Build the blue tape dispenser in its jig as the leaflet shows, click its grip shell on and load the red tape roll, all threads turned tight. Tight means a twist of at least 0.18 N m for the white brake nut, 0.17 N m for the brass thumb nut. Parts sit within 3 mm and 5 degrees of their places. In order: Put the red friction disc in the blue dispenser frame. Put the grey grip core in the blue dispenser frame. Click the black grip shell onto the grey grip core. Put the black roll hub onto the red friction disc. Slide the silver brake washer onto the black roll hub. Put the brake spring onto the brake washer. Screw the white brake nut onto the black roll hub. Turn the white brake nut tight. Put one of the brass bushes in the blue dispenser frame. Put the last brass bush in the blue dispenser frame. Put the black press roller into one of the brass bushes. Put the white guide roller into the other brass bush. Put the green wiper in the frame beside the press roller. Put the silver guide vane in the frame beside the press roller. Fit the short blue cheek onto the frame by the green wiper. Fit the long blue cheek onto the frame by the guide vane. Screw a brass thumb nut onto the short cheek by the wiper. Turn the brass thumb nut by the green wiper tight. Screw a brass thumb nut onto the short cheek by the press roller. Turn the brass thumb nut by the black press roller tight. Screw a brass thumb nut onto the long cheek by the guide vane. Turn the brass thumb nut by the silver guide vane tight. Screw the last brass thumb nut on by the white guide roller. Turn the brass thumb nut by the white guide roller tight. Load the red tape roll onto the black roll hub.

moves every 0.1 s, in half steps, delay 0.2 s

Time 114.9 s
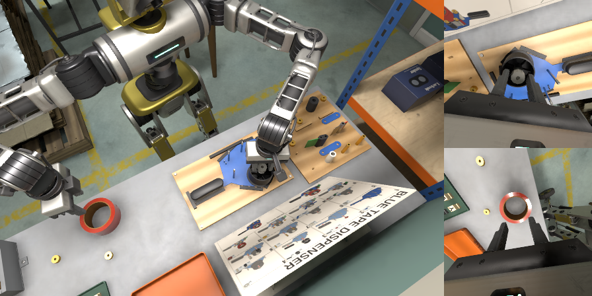C562 R402665297500600500464500593044e341629331 L525683328497600500403497476037e555630394

L500500500502386501500
L500500500502386501500
L500500500504384501500e500498500
L500500500504384501500
L500500500502386500500
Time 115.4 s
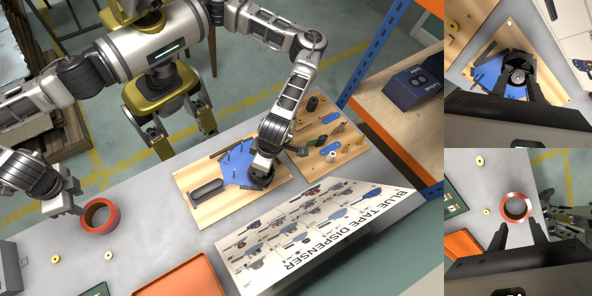C562 R402665297500600500464500593044e341629331 L525683328498600499478499402037e555630394

L500500500502386500500
L500500500502384501500e500500500
L500500500502384501500
L500500500502386501500
L500500500504386501500
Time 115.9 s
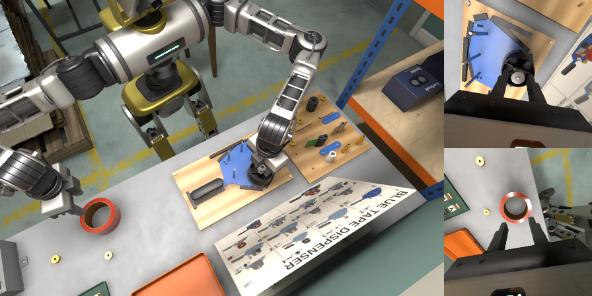C562 R402665297500600500464500593044e341629330 L525683328498600499577501437037e555630394

L500500500504384499500e500498500
L500500500502384500500
L500500500502386501500
L500500500502386501500
L500500500502394500500
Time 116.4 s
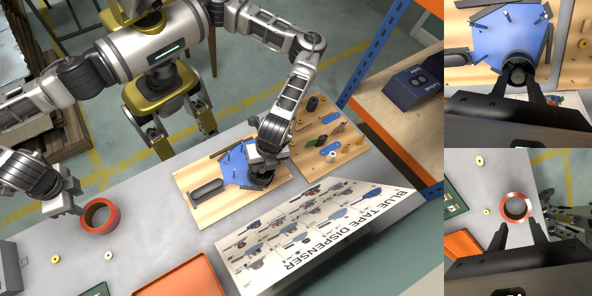C562 R402665297500600500464500593044e341630330 L525683328498600499595502530037e555631394

L500500500502434500500
hold
L500500500500496500500
hold
hold
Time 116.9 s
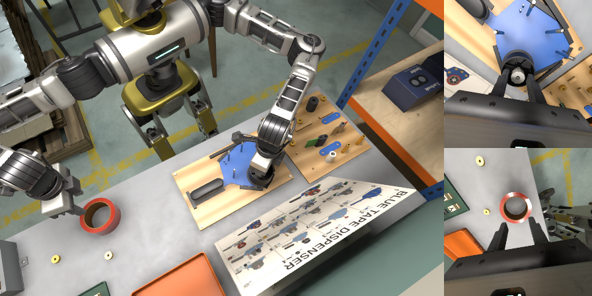C562 R402665297500600500464500593044e341630330 L525683328498600500550501586037e555633394

L500500500498546500480e503490503
L500500500498590500500
L500500500498604500500
L500500500498606500500
L500500500498606499500
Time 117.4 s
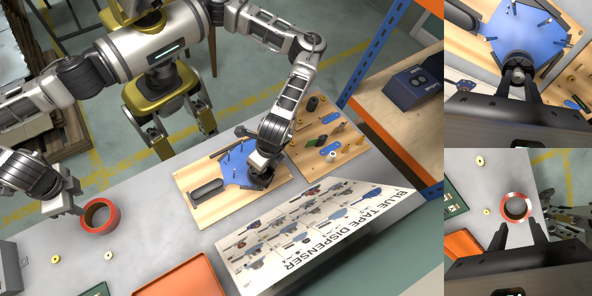C562 R402665297500600500464500593044e341629330 L525683328498600499576502565026e555632394

L500500500498606499500e500492498
L500500500498606500500
L500500500498604500500
L500500500498604499500
L500500500498606499500
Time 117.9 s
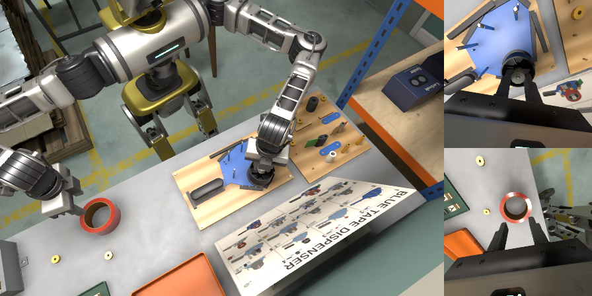C562 R402665297500600500464500593044e341629331 L524683328498600500595502470026e555631394

L502500500498606500500e503490503
L502500500498606500500
L502500500498606499500
L502500500498606499500
L502498500498604499500
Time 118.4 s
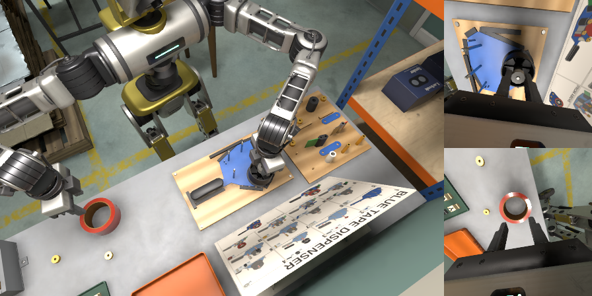C562 R402665297500600500464500593044e341629331 L524683328498600500515500401026e555630394

L502498500498606500500e500494500
L500500500498608500500
L499500502498598499500
L499500502498562500500
L501500504500524500491
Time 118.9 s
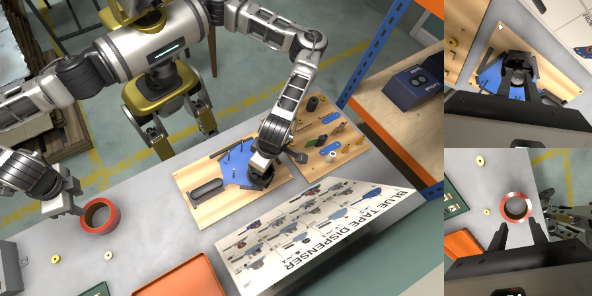C562 R402665297500600500464500593044e341629331 L525683327498600500425498434025e555629393

hold
hold
hold
hold
L501500504500544500500
L501500504500580500500
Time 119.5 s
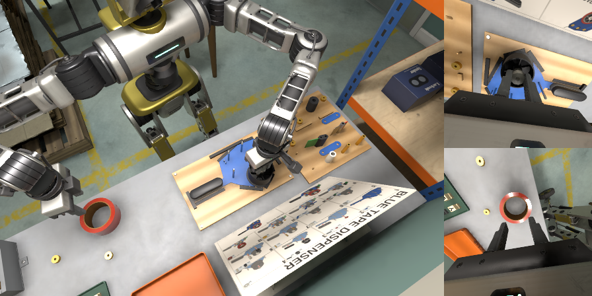C562 R402665297500600500464500593044e341629331 L524683327498600499415498448025e555629394

L503500503500560500500e500492498
Re498504500 L503500503500524498500
hold
hold
hold
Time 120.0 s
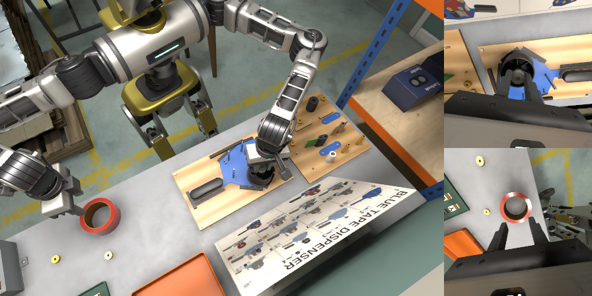C562 R402665297500600500464500593044e341629331 L524683327498600499401498483026e555629394

hold
L502500501500544500500
L502500501500580500500
L502500501500560498500e500490498
hold
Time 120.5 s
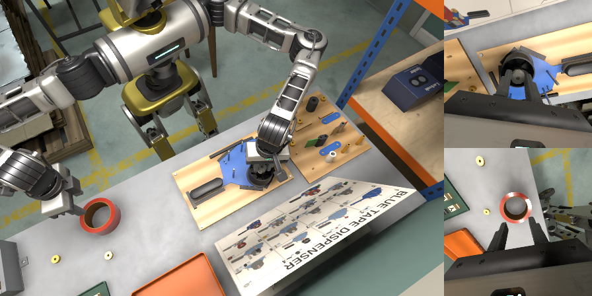C562 R402665297500600500464500593044e341629331 L524683327497600500401497513027e555629394

L502500501500504500500
hold
hold
L502500501500456500512
L502500501502414500500
L500500500502402501500
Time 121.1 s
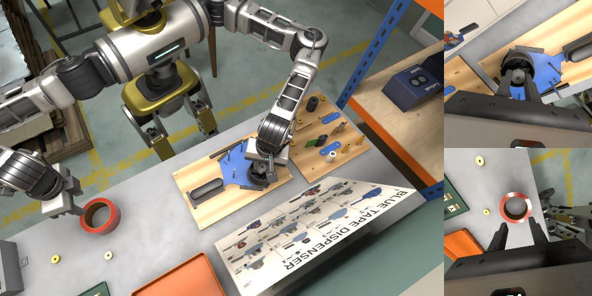C562 R402665297500600500464500593044e341629331 L525683328498600500402498518031e555628394

L498500499502400501500
L500500500502400500500e500500500
L500500500502400500500
L500500500502400500500
L500500500502400501500e500502500
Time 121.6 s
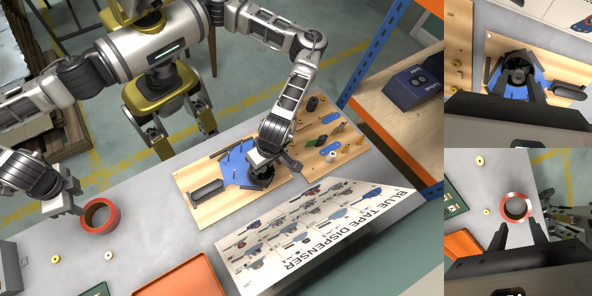C562 R402665297500600500464500593044e341629331 L525683328498600499428498431038e555629394

L498500500502400501500
L500500500504400501500
L500500500504400501500e500496500
L500500500502400500500
L500500500502400500500
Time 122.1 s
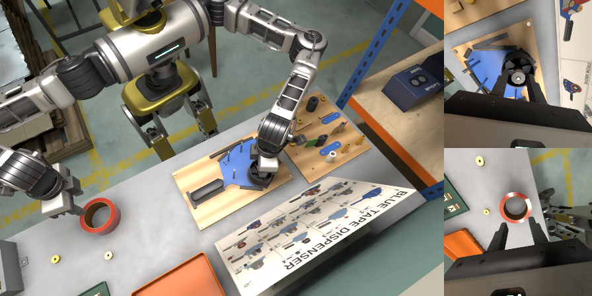C562 R402665297500600500464500593044e341629331 L525683328498600500506500400038e555630394

L500500500502406500500
L500500500502442500500
hold
L500500500500498500500
hold
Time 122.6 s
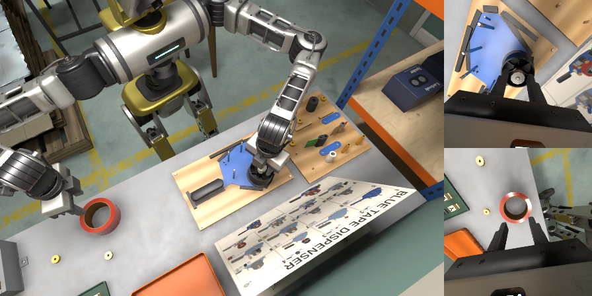C562 R402665297500600500464500593044e341629331 L525683328498600500578501438038e555631394

L500500500498508500480
L500500500498544500500
L500500500498580500500
L500500500498598500500e500494498
L500500500498594499500
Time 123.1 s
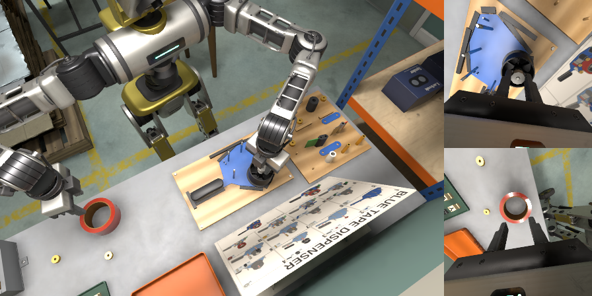C562 R402665297500600500464500593044e341629331 L525683328498600499562501422027e555631394

L500500500500560498500
hold
hold
hold
L499500502498544500500
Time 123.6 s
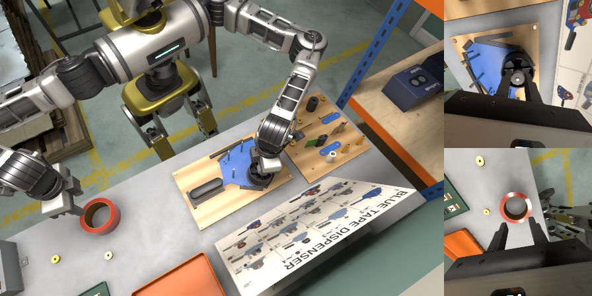C562 R402665297500600500464500593044e341629331 L525683327498600500513500401026e555630394

L499500502498580500500
L499500502500560500500
hold
hold
hold
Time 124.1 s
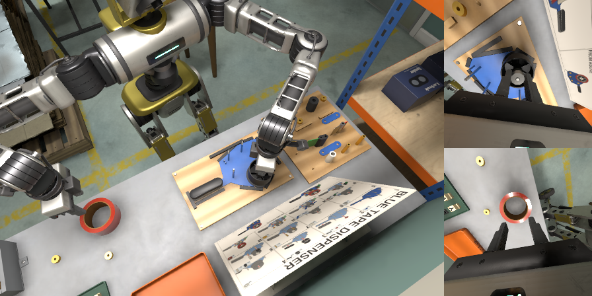C562 R402665297500600500464500593044e341629331 L525683327498600499475499403026e555630394

L500500502500502500510
L500500502500502500509
hold
hold
L500490500
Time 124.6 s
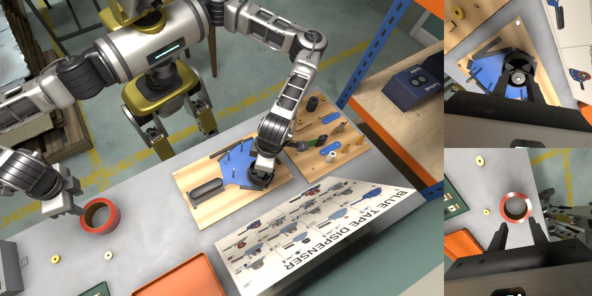C562 R402665297500600500464500593044e341629331 L525682328498600499474499404035e555630394

L502470500500498500500
L522454505500494500500e509472512
L555450515502488500500e520466530
L584462524502482500500
L600482528500476500500
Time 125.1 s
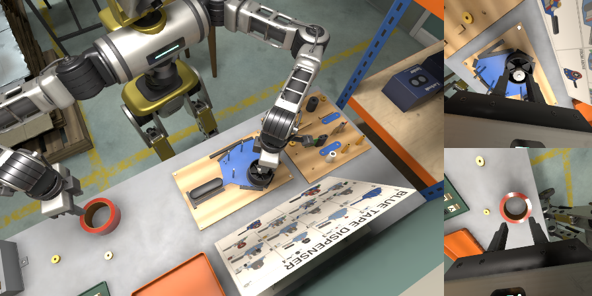C562 R402665297500600500464500593044e341629331 L528675329498600499477499403035e556627395

L607496531500474500500
L609502530501472498500
L607502531501470498500
L607500531500470498500
L609500532500470498500e511494528
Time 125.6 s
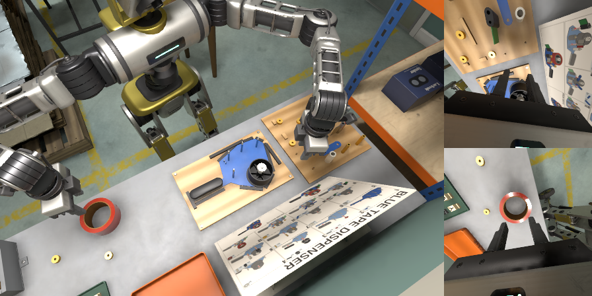C562 R402665297500600500464500593044e341629331 L559672337499600500504500400035e563625409

L609500532502472500500e504490516
L606504529502474500500
L600514528500476498500
L578526522500482498500
L542536512501490498500
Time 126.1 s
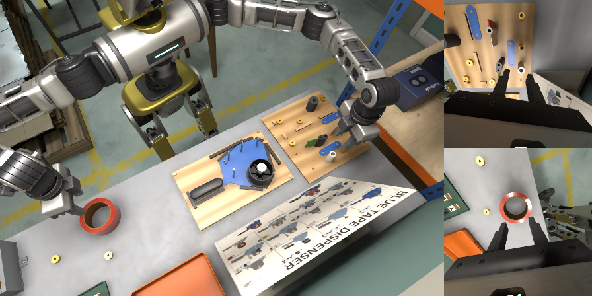C562 R402665297500600500464500593044e341629331 L589673346499600500530500405035e565624413

L515538502501496498500
L504530499500498498500
L500520500
L500512500
L500506500
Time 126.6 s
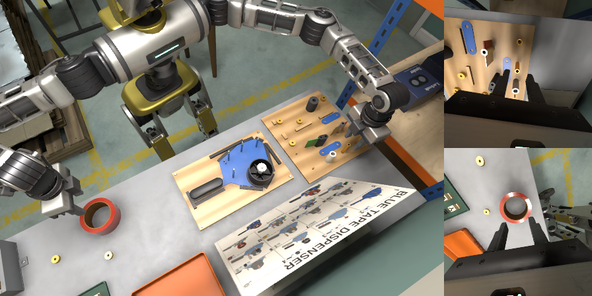C562 R402665297500600500464500593044e341629331 L595681348500600500535500406035e565627413

hold
hold
hold
L500500500500500500490
hold
hold
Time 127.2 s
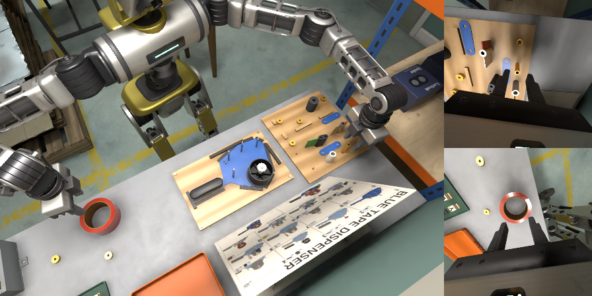C562 R402665297500600500464500593044e341629331 L595682348500600500535500406034e565628413

hold
L498510500
L499528502
L499538502
L500536500
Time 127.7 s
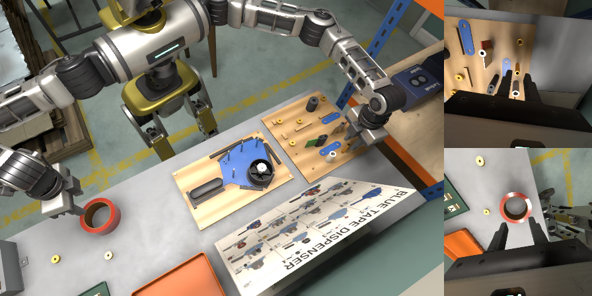C562 R402665297500600500464500593044e341629331 L595685348500600500535500406025e565629413

L500526500
hold
hold
hold
L500500500500500500482
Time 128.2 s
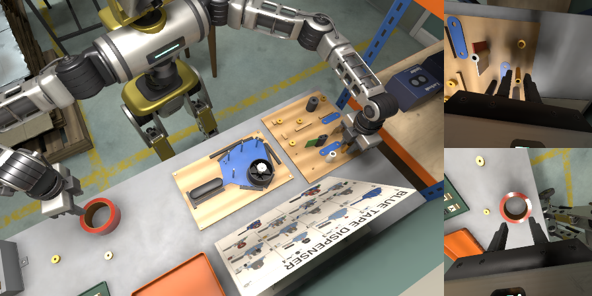C562 R402665297500600500464500593044e341629331 L595691348500600500535500406025e564632413

hold
hold
hold
L500488500
L500464500
L500430500e504464501
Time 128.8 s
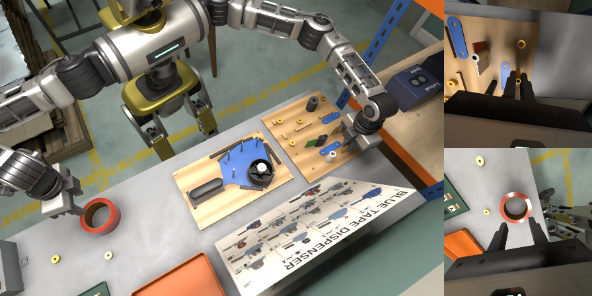C562 R402665297500600500464500593044e341629331 L595691348500600500535500406010e564632413

L498400500e503452503
L477396500e502454508
L440412501500500502500e504464517
L407444501e506480523
L387476502e506496523
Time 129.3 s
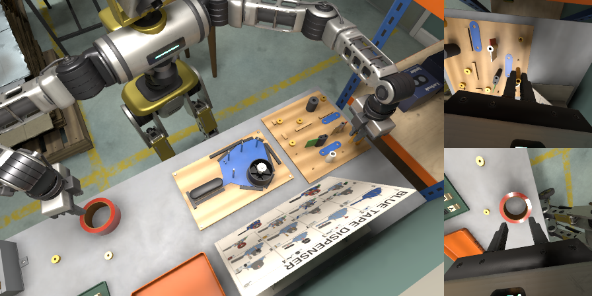C562 R402665297500600500464500593044e341629331 L591668348500600500535500406010e565621416

L378496500e503500514
L374502501
L372502501499500504500
L372502501
L374502499
